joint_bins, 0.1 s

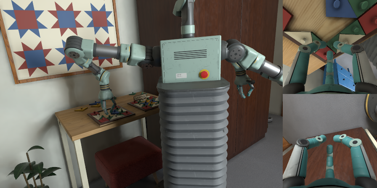R joints 14 60 -19 141 162 160 76, 320 -384 72, 14 -25 -96, 16 96 -23, 22, tips 0 -19 146, 16 9 146, -16 9 146. L joints 54 118 -96 133 -122 60 -57, 128 510 54, 0 0 -100, 49 -87 0, 22, tips 0 19 146, 16 -9 146, -16 -9 146. Torso joints 324. Base. Camera -988 84 462, 95 17 -26, 15 -99 -9

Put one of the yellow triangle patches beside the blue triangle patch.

128 128 128 128 128 128 128 39 128 128 128 128 128 128 128 128 128 132 118 137 111 134 142 146 39 128 128 128 128 128 128 128 128 128 128 128 128 128
